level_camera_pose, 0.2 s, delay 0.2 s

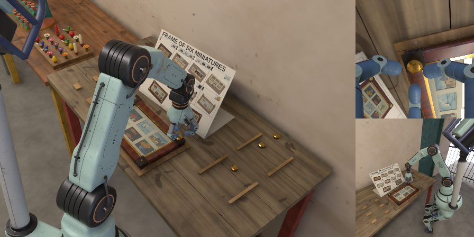R 18 1004 971, -1 100 0, -100 -1 10, 31, tips 0 -28 133, 18 10 131, -18 11 131. Base. Camera 1075, 1 69 72, 100 -1 0
R505751493499600500400499510031t500500500i500500500m500500500 B500500500

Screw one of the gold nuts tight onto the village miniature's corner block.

R505752493499600501402499480034t500504499i502502501m497502501
